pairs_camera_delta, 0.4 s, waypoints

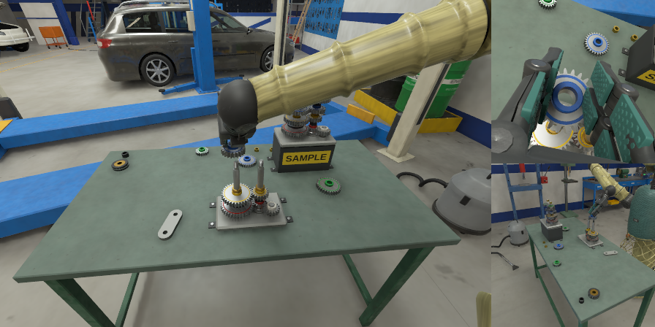R -36 -74 617, -13 12 98, 99 -9 14, 32. Base. Head -11 35. Camera 584, 0 -82 -58

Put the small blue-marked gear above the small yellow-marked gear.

position x=+82 y=+19 z=-4 rotation rx=-0.2 ry=+3.5 rz=+1.8 grip=-10 | base forward=+0 left=+0 turn_left=+0.0
